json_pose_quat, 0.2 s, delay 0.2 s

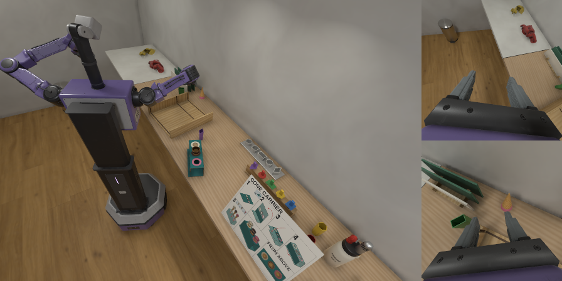R 620 -515 177, 60 -25 -76, -39 -92 0, 56. L 522 227 436, 69 5 -72, 7 -100 0, 70. Base. Camera -938 -479 1065, 69 -11 -71, -8 -99 7
{"right": {"position": [0.620, -0.515, 0.177], "rotation": [0.069, 0.919, -0.188, 0.340], "gripper": 0.056}, "left": {"position": [0.522, 0.227, 0.436], "rotation": [0.011, -0.927, -0.034, -0.374], "gripper": 0.070}, "base": [0.000, 0.000, 0.000]}

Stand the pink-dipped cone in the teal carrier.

{"right": {"position": [0.631, -0.584, 0.124], "rotation": [0.090, 0.907, -0.252, 0.324]}, "left": {"position": [0.523, 0.227, 0.436]}}
